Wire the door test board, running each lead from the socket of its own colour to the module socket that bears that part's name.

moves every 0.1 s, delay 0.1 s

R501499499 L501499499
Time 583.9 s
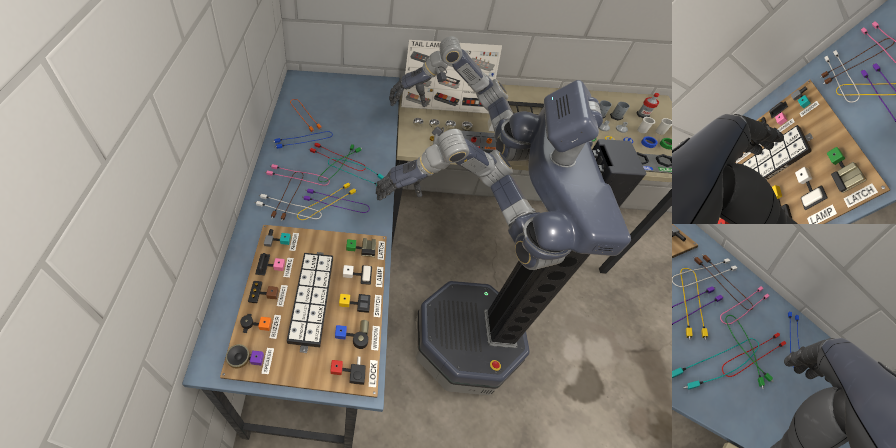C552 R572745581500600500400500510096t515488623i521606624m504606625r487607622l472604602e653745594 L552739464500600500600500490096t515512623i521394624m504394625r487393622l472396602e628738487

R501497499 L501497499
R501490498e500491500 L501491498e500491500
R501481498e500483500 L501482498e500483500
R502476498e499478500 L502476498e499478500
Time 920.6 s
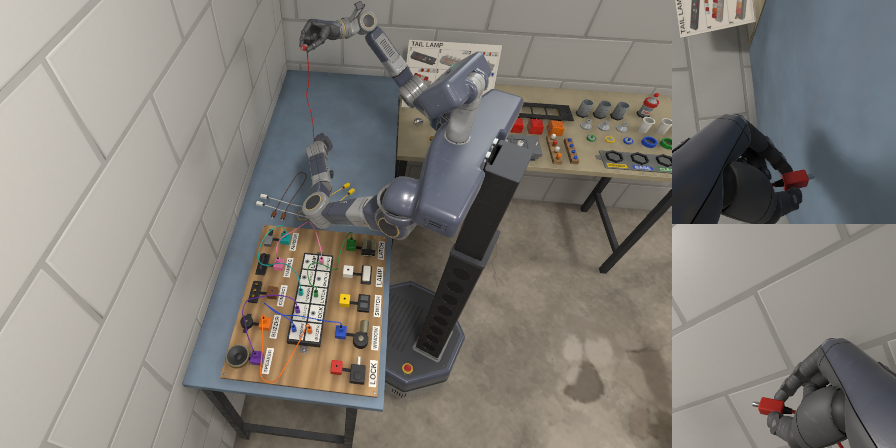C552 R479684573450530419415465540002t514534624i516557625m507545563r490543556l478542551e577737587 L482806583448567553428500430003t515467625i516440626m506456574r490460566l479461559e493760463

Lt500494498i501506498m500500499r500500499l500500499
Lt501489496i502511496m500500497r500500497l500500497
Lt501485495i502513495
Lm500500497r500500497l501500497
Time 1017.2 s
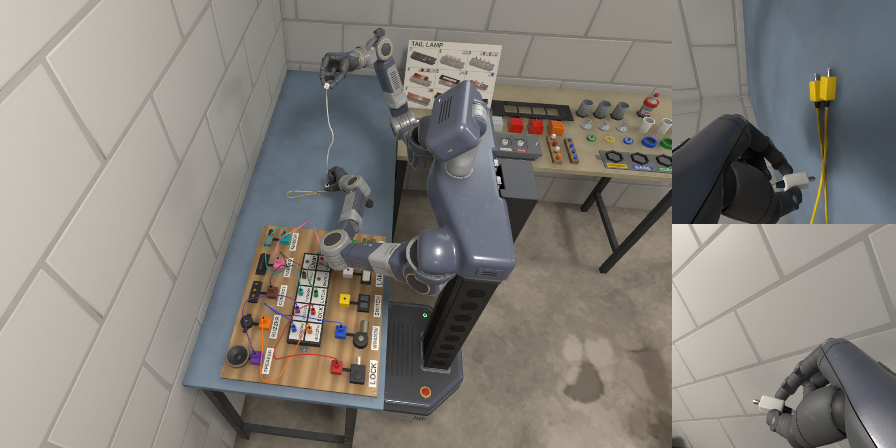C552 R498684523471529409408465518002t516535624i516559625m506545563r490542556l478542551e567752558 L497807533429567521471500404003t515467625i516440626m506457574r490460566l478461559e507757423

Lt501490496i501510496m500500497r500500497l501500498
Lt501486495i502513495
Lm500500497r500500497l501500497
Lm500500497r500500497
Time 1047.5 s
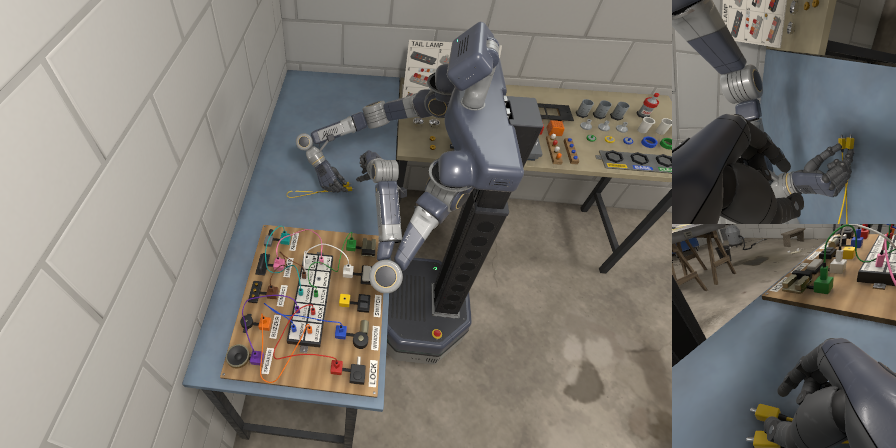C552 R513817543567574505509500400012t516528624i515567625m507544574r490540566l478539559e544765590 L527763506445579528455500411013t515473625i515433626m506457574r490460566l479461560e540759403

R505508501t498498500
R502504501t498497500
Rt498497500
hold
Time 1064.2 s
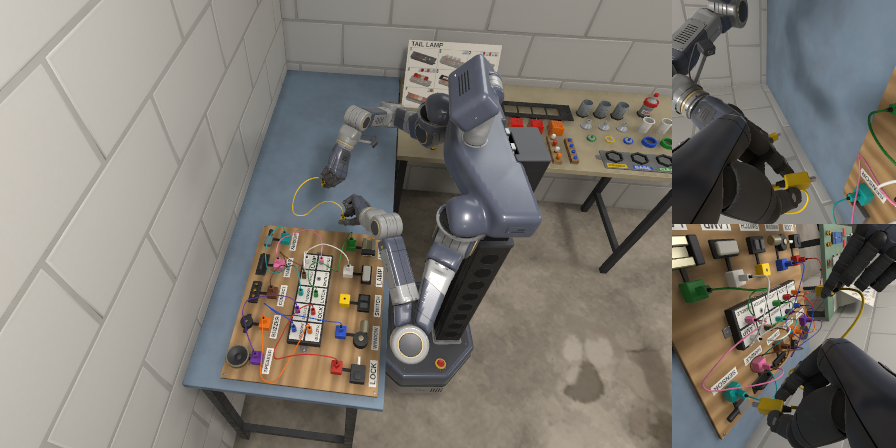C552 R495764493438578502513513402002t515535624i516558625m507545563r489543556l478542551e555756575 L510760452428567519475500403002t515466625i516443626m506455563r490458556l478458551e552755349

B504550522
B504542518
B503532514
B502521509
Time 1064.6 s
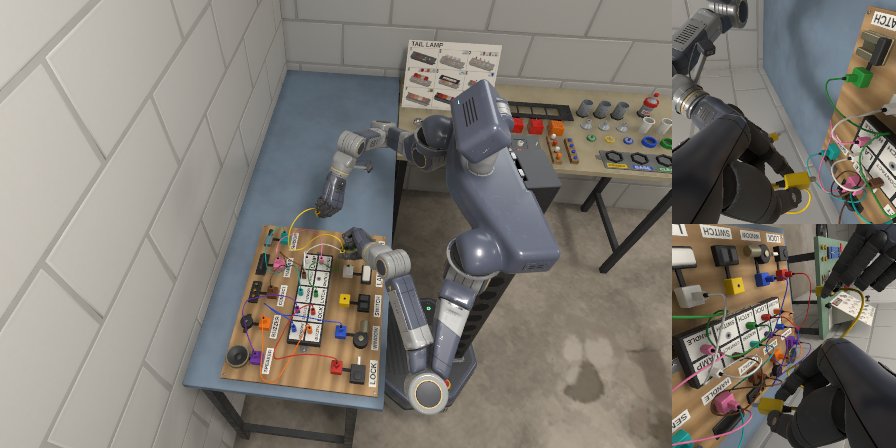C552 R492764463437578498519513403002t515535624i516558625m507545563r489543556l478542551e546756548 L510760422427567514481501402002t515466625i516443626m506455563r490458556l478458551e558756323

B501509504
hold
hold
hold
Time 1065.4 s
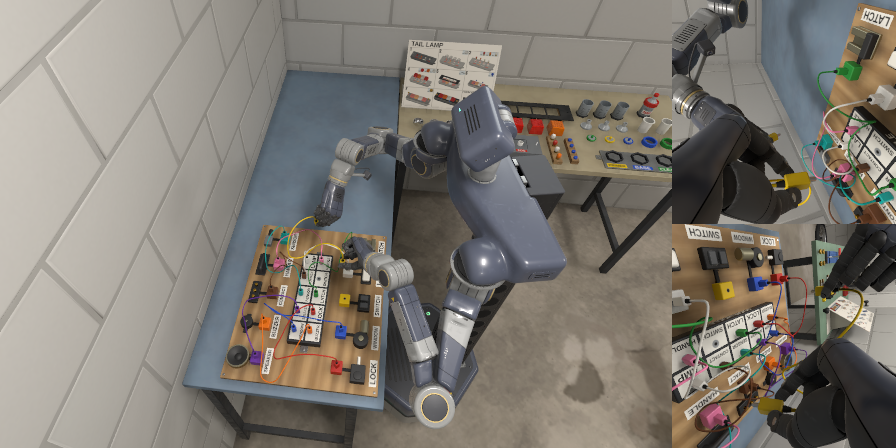C552 R491764456438578497521513403002t515535624i516558625m507545563r489543556l478542551e544756542 L510760416427567513483500401002t515466625i516443626m506455563r490458556l478458551e560756317

hold
hold
hold
hold
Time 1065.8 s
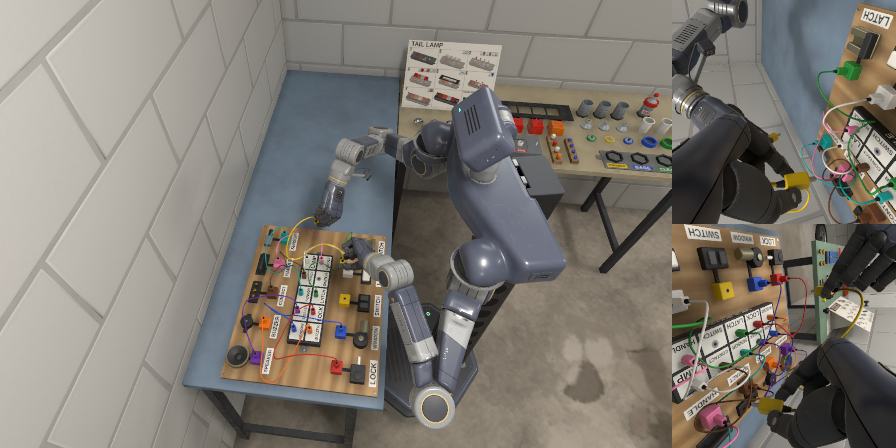C552 R491764456438578497521513403002t515535624i516558625m507545563r489543556l478542551e544756542 L510760416427567513483500401002t515466625i516443626m506455563r490458556l478458551e560756317

hold
hold
L502508500
L502519500
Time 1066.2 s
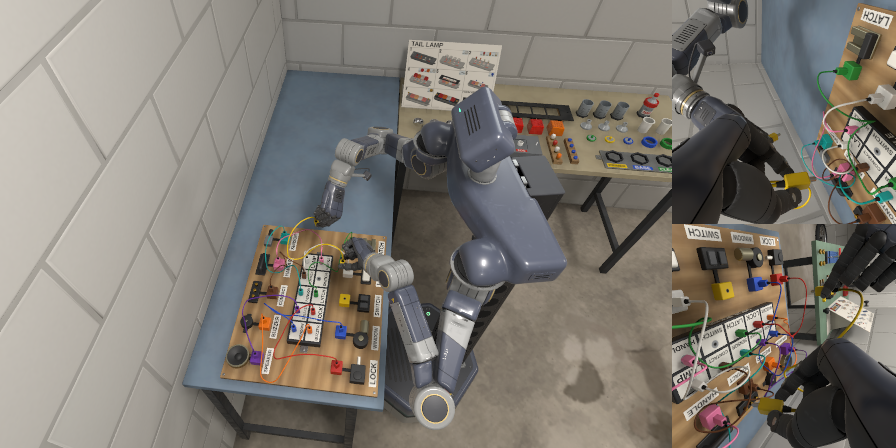C552 R491764456438578497521513403002t515535624i516558625m507545563r489543556l478542551e544756542 L510760416427567513483500401002t515466625i516443626m506455563r490458556l478458551e560756317

L503533499501499499500
L504545499501499498500
L505549499
L504547499501500499500
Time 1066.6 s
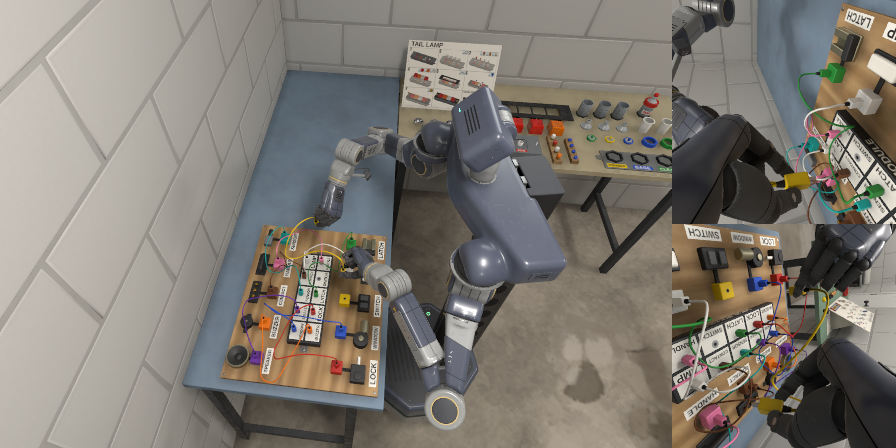C552 R491764456438578497521513403002t515535624i516558625m507545563r489543556l478542551e544756542 L511774416428568513484501401002t515466625i516443626m506455563r490458556l478458551e571765319

L503543499502499498500
L503538499502500498500
L503533499502500499500
L502528499502500499500
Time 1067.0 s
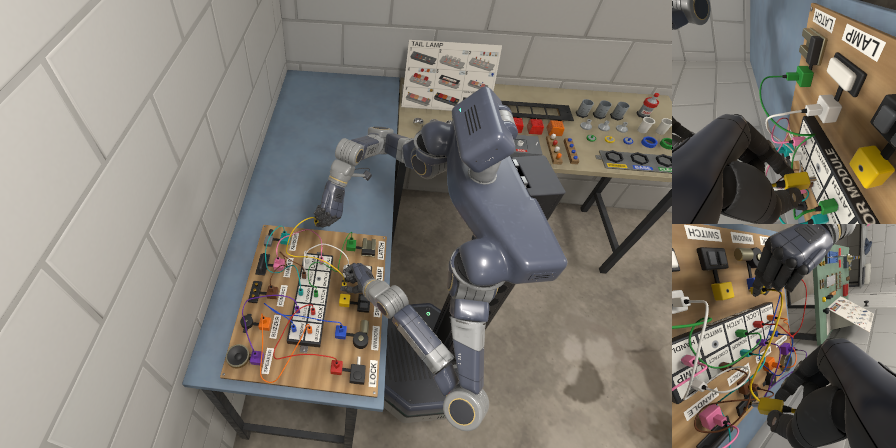C552 R491764456438578497521513403002t515535624i516558625m507545563r489543556l478542551e544756542 L512794415429569514485504401002t515466625i516443626m506455563r490458556l478458551e584768319

L502521499501500499500
L502514499
hold
L501501500500500499500
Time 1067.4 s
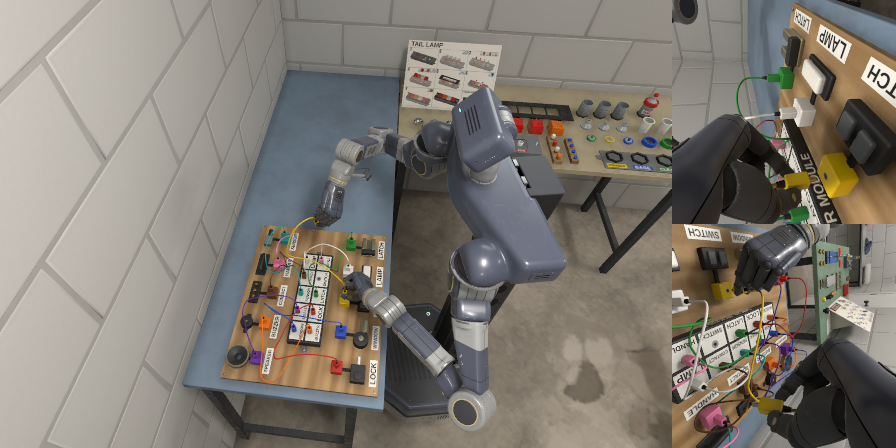C552 R491764456438578497521513403002t515535624i516558625m507545563r489543556l478542551e544756542 L512804415430570515485506401002t515466625i516443626m506455563r490458556l478458551e586768319

hold
hold
L502501500
L502503500
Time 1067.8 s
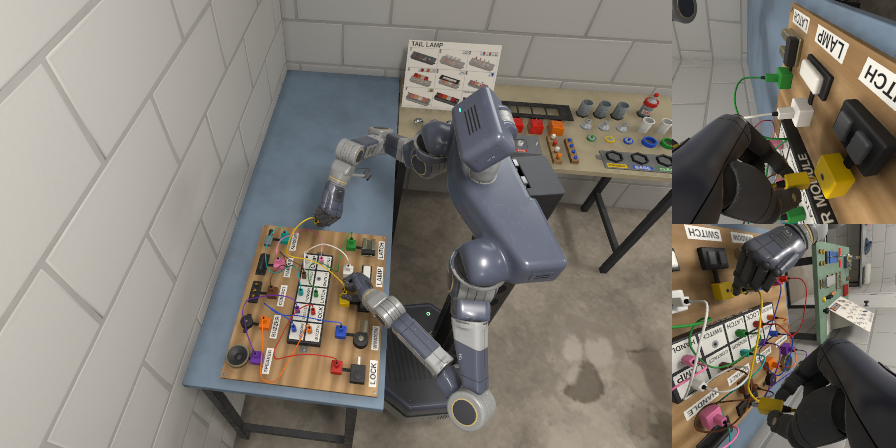C552 R491764456438578497521513403002t515535624i516558625m507545563r489543556l478542551e544756542 L512804415430570515485506401002t515466625i516443626m506455563r490458556l478458551e586768319

L501504500
L501503500
L501503500
L501504500
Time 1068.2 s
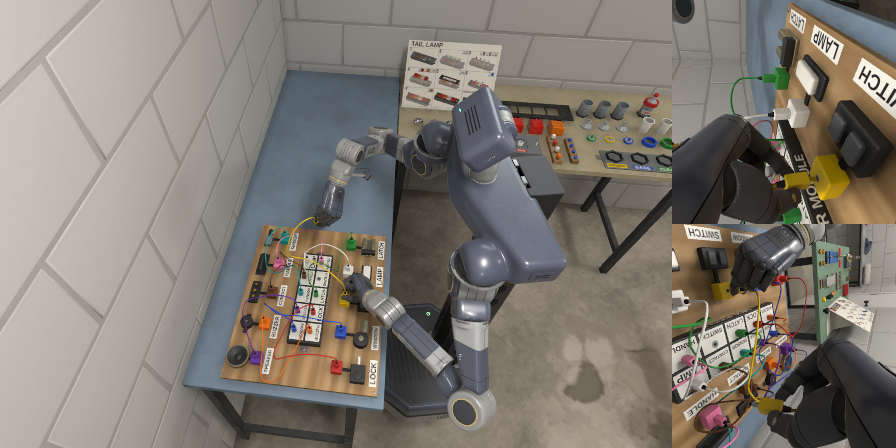C552 R491764456438578497521513403002t515535624i516558625m507545563r489543556l478542551e544756542 L512806415430570515485506401002t515466625i516443626m506455563r490458556l478458551e586768319

L501504500
L501505500
L501504500500500500500
hold
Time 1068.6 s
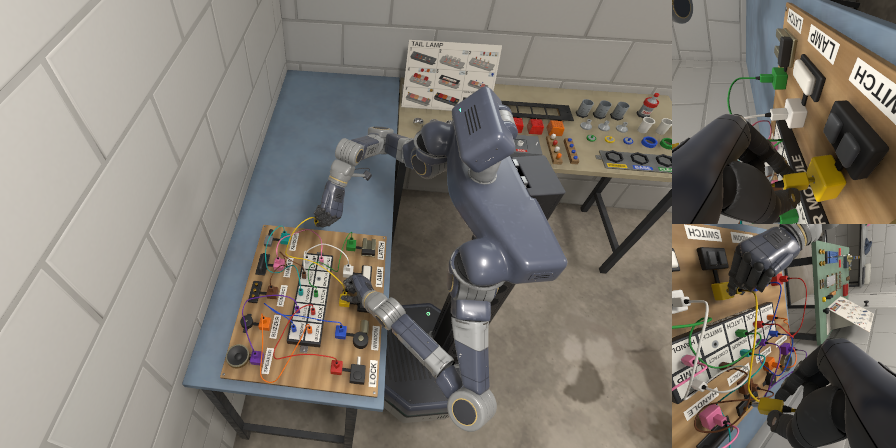C552 R491764456438578497521513403002t515535624i516558625m507545563r489543556l478542551e544756542 L512807415430570515485506401002t513466625i516443627m506455563r490458556l478458551e586768319

hold
L501505496t506480494i504521492r500499500
L501507494t507472488i506529486m500500501
L500509493t508470487i505533483
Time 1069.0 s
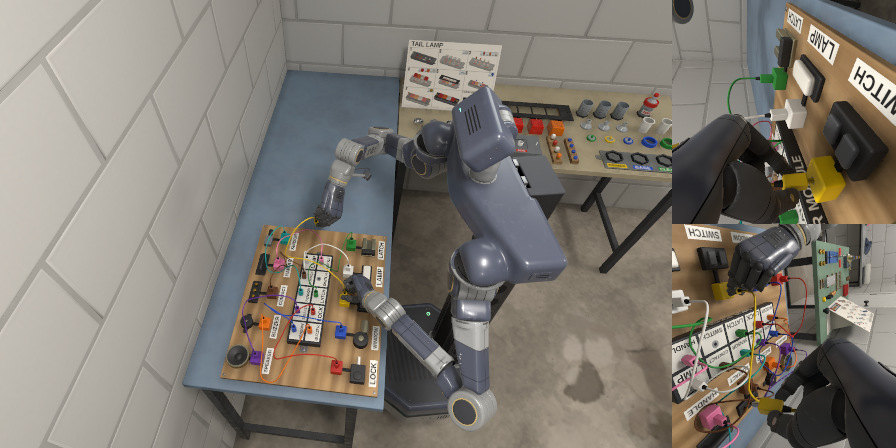C552 R491764456438578497521513403002t515535624i516558625m507545563r489543556l478542551e544756542 L512807415430570515485506401001t512465625i517443627m506455563r490458556l478458551e586767319

L499510492i502534482
L500510492t510472488i506534483m500500499
L500511493
hold
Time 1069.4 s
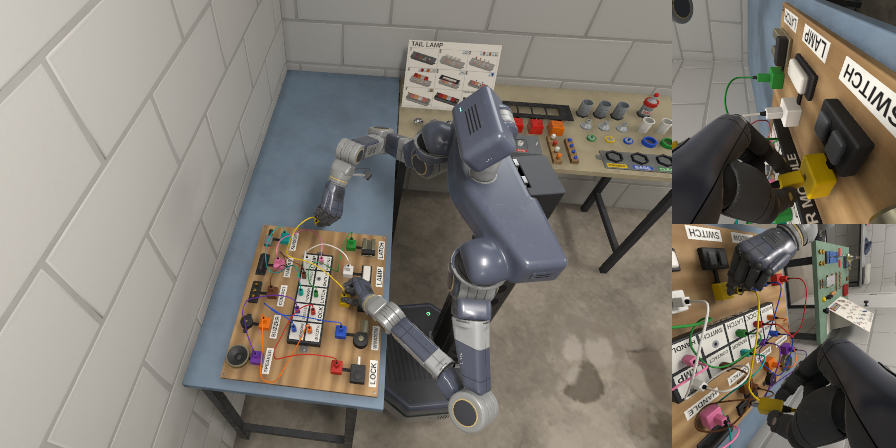C552 R491764456437578497521513403002t515535624i516558625m507545563r489543556l478542551e544756542 L512809414430569516485507401000t511463624i515441627m506455563r490457556l478458551e586765317

Lt507471487i507534483
hold
hold
L500504497
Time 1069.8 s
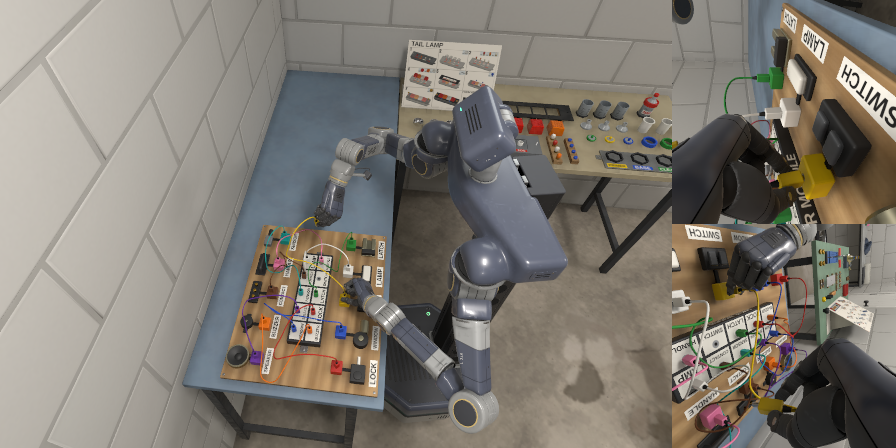C552 R491764457438578497521513403002t515535624i516558625m507545563r489543556l478542551e544756542 L513810414430569516485508401000t510463624i515440627m506455563r490457556l478458551e585764317

L501500500
L500497501
L501496501
L501496501
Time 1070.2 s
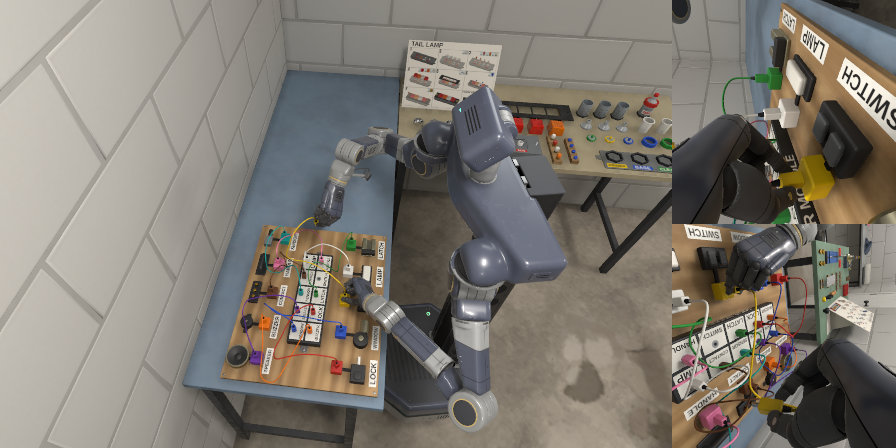C552 R491764456438578497521513403002t515535624i516558625m507545563r489543556l478542551e544756542 L513809414430570515485506401000t511463624i516441627m506455562r490457556l478458551e586766318

hold
hold
hold
L501498500
hold
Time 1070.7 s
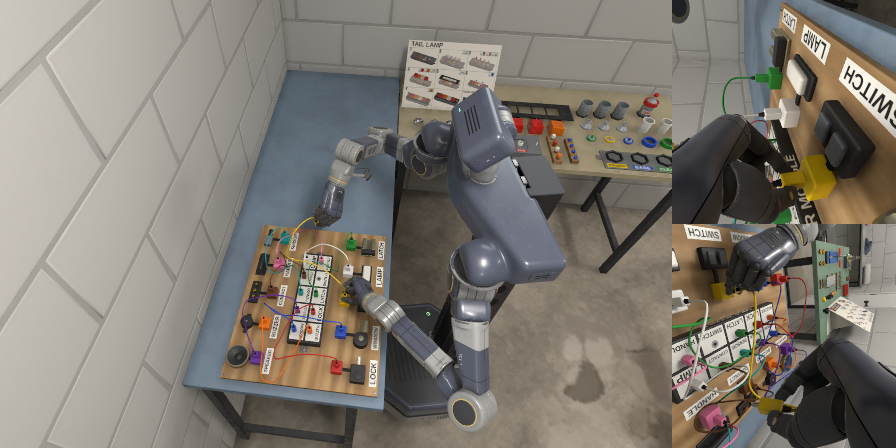C552 R491764456438578497521513403002t515535624i516558625m507545563r489543556l478542551e544756542 L513809414430570515485506401000t512463624i516441627m506455562r490457556l478458551e586767318

hold
L501499500
hold
hold
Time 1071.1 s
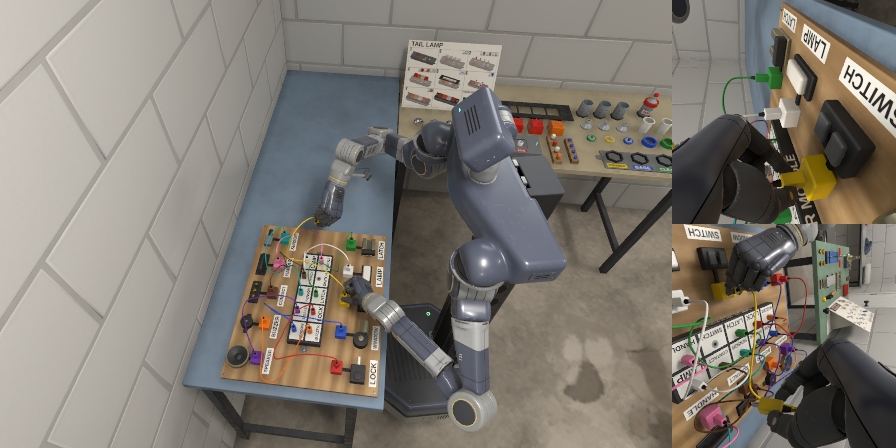C552 R491764456438578497521513403002t515535624i516558625m507545563r489543556l478542551e544756542 L512809414430570515485506401000t512464624i516441627m506455562r490457556l478458551e586767318

hold
L501499500
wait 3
Lt503482493i504521492
Lt500497499i500504499
Lt500502500i499499500
L502501499t499503500i495498499
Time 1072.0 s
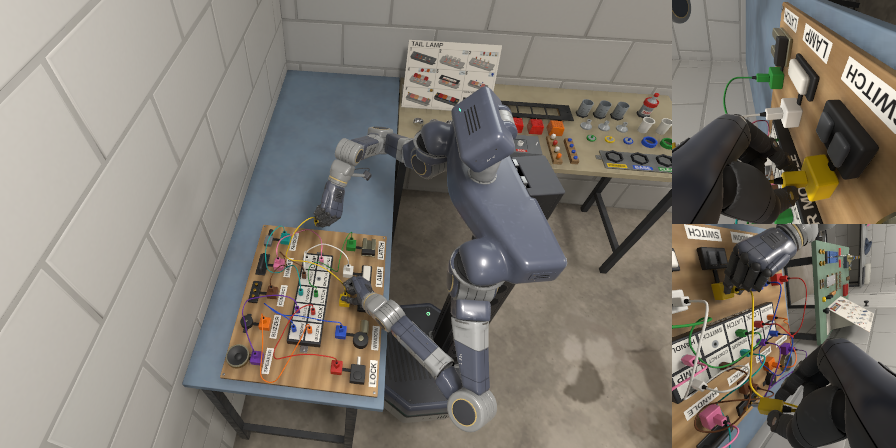C552 R491764456438578497521513403002t515535624i516558625m507545563r489543556l478542551e544756542 L512809415430570515485506401001t512464624i519440627m506455562r490457556l478458551e586767318

Lt500503500i499497499
Lt501506500i498494499m500500502r500501501l500501501
Lt502507500i498492498r500502504
Rt501514495i502488496 Lt502505500i498495499m500500505r500501504l500501503
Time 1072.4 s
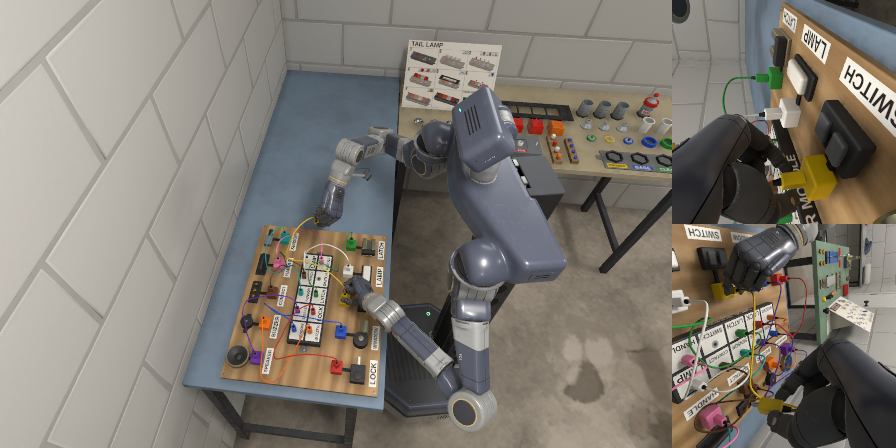C552 R491764456438578497521513403002t515535624i516558625m507545563r489543556l478542551e544756542 L512809415430570515485506401009t512469624i516436626m506455563r490458557l478459552e586767318

Lt502502500i500499499m500501508r500502504l501502506
Li500501500r500501505
Li500502500m500500504r500501505l500500503
Lm500500502r500499503l500500502
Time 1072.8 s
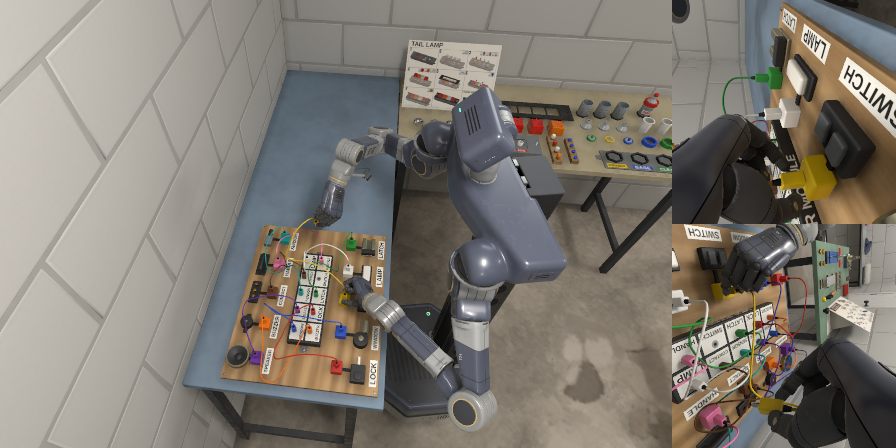C552 R491764456438578497521513403002t514535624i516559625m507545563r489543556l478542551e544756542 L513809414430570515485506401013t514473624i515432625m506456571r490460563l478461557e586767318

Lm500500502r500500502
hold
Lm500500502l501500501
L503499500
L508496498
L514491497
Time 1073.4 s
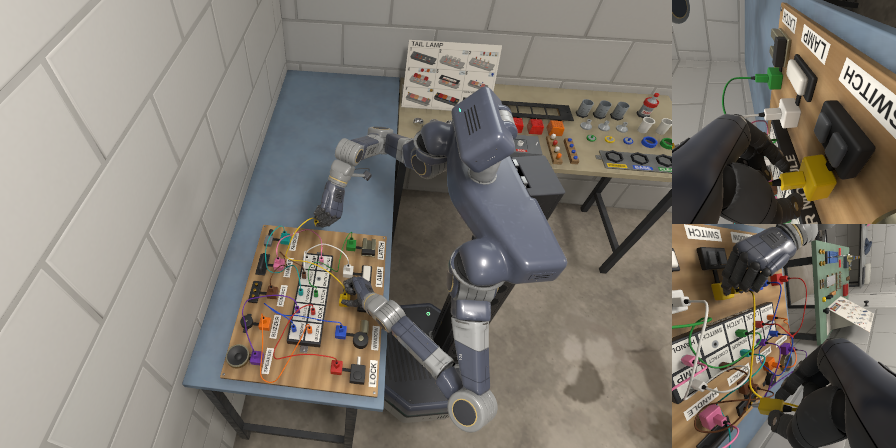C552 R491764456438578497521513403002t514535624i516559625m507545563r489543556l478542551e544756542 L513809415430570515485506401013t514473624i515433625m507457573r490460566l479461559e586767318

L522482496
L522476496
L510474500499499499500
R502499499501501501500 L492477506498498498500e490519512
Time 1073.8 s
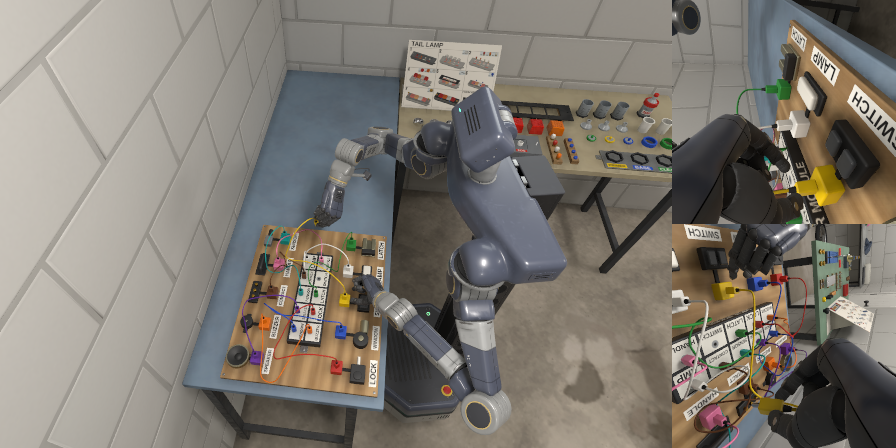C552 R491764456438578497521513403002t514535624i516559625m507545563r489543556l478542551e544756542 L521802413430570515485506401012t514473624i515433625m507457574r490460566l479461559e594763316

R503499497503504503500 L470485511497497498500
R506500494506507506500 L455491512496496497500
R510501488509510511500 L448491507496496497500
R512503478507509515500 L447488499496497498500
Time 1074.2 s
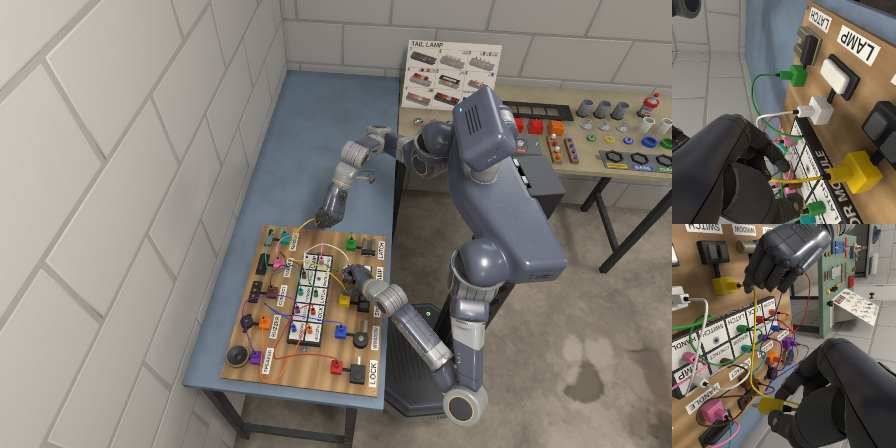C552 R492764455434575505515519403002t514535624i516559625m507545563r489543556l478542551e541754541 L509795416432573509489502401012t515473624i515433625m507457574r490460566l479461559e581774324

R512506467502502518500 L447484489497498499500
R509513462496495516500 L449481482497498500500
R504523465490490508500 L452481479496498502500
R498533475486487499500e536524512 L459485480497498502500
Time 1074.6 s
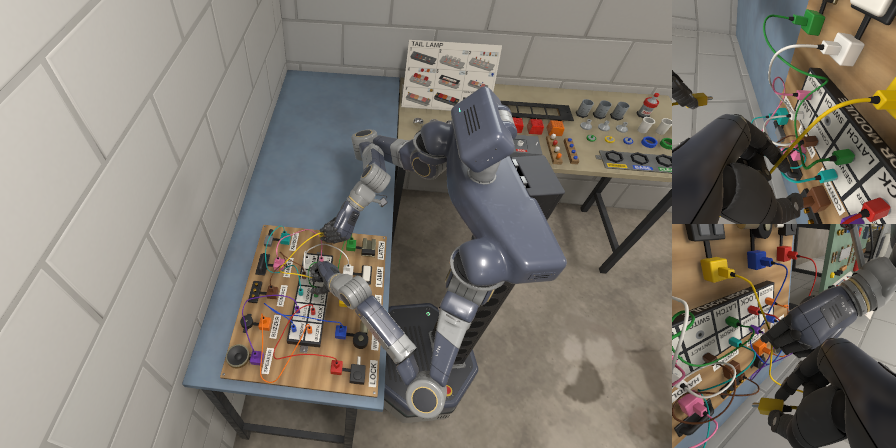C552 R496767442419557510505524403002t514535624i516559625m507545563r489543556l478542551e532756533 L485789412435576502493497400012t515472624i515433625m507457574r490460566l479461559e559769327

R493542488484488491500e541509523 L471490485498498502500
R490545498484491488500 L484494491498498502500
R491543502487494489500t503513496 L494497496
R493540503491496492500 L499499498
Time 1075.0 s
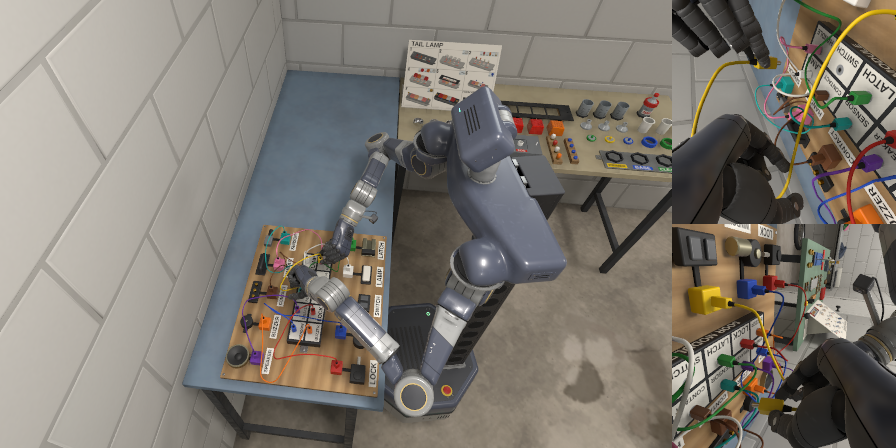C552 R494784434425564483523501403002t514535624i516559625m507545563r489543556l478542551e546762540 L472784405433574497496493400012t515472624i515433625m507457574r490460566l479461559e552762326

R496536502494498496500
R498530502496499498500
R500521502
R500512501
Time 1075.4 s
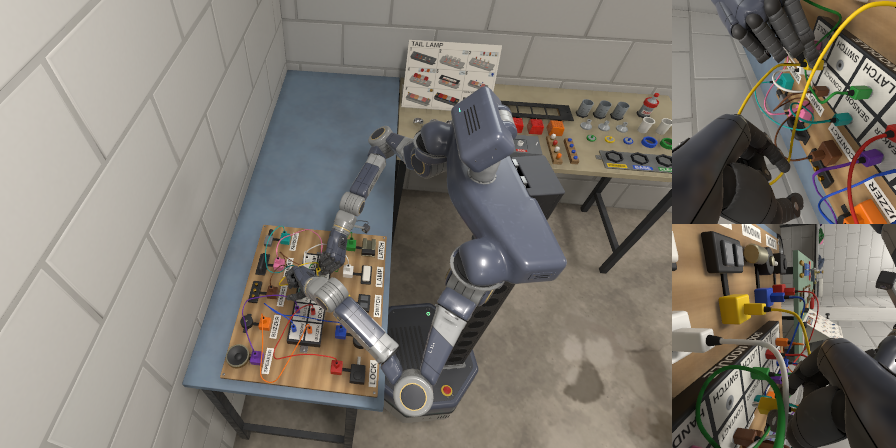C552 R492801434431568474526489404002t515535624i516559625m507545563r489543556l478542551e548759543 L471784405433574497496492400012t515472624i515433625m507457574r490460566l479461559e552762326

R501505500
hold
hold
Ri502486495
hold
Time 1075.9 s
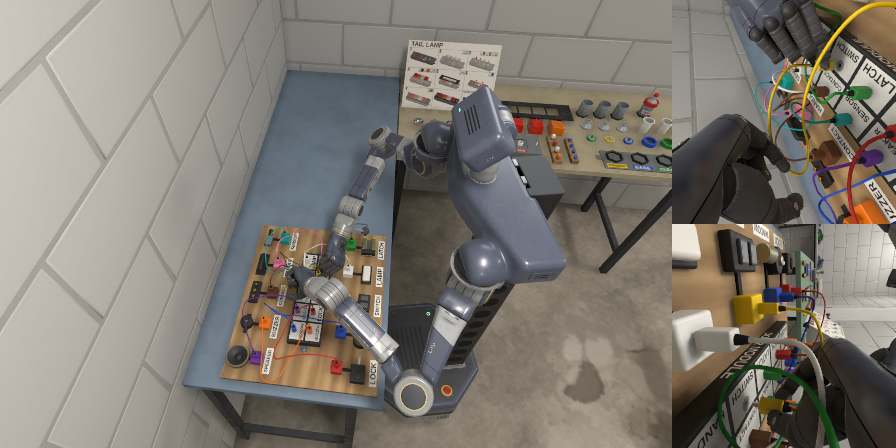C552 R492804434432568473526489404002t515535624i516559625m507545563r489543556l478542551e548759543 L471784405433574497496492400012t515472624i515433625m507457574r490460566l479461559e552762326

hold
R501499499499500500500
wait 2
R501502501
R501503501
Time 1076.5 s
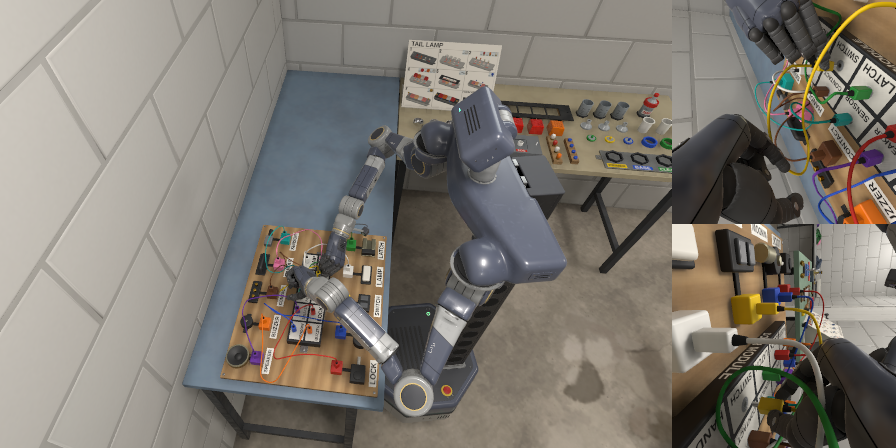C552 R492804434432568473526488404002t515535624i516559625m507545563r489543556l478542551e548759543 L471784405433574497496492400012t515472624i515433625m507457574r490460566l479461559e552762326

R501503501
R501503500
R501504500
R502504500
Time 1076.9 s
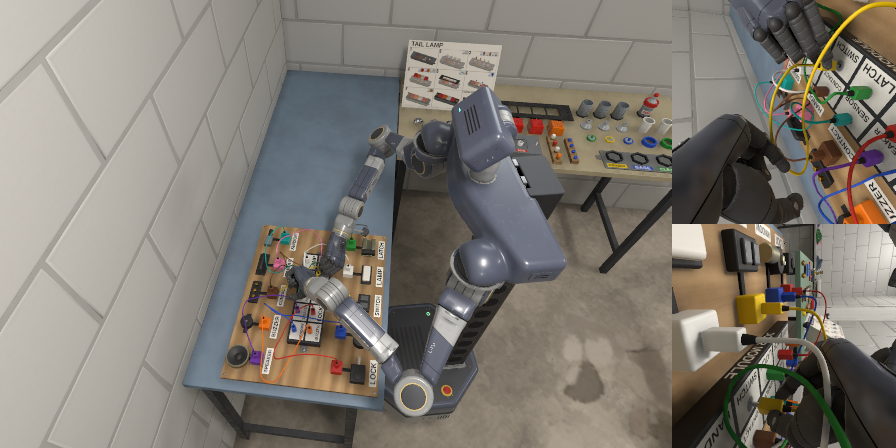C552 R492806434432568473526488404002t515535624i516559625m507545563r489543556l478542551e548759543 L471784405433574497496492400012t515472624i515433625m507457574r490460566l479461559e552762326

R502504500
R501504500
R500503500
hold
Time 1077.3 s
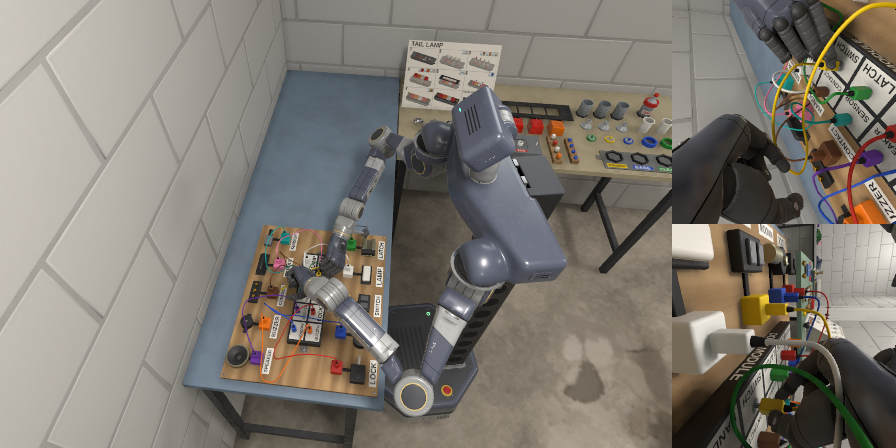C552 R492807434431567473526488404002t514535624i516559625m507545563r489543556l478542551e548759543 L471784405433574497496492400012t515472624i515433625m507457574r490460566l479461559e552762326

R500502500
hold
Rt503516495i503484494
R500503501t503518494i503482493 L501499500
